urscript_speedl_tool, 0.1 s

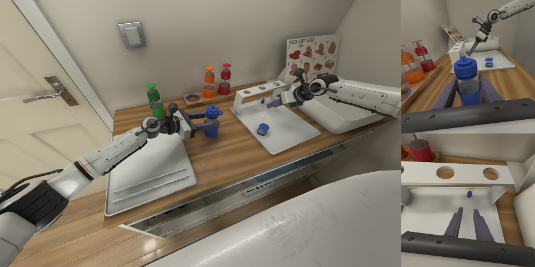R 386 440 587, -15 78 60, 97 0 24, 31. L 51 395 431, 85 27 46, 48 0 -88, 57. Base. Head -20 49. Camera 1341, 0 75 66, 100 0 0

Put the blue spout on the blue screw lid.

speedl(in_tool([0.005, 0.018, 0.023, 0.02, 0.03, -0.07]), a=5) # right
rq_move(194) # right
speedl(in_tool([0.000, 0.000, 0.000, 0.00, 0.00, 0.00]), a=5) # left
rq_move(161) # left
set_base([0.000, 0.000, 0.00])
set_head([0.00, 0.00])
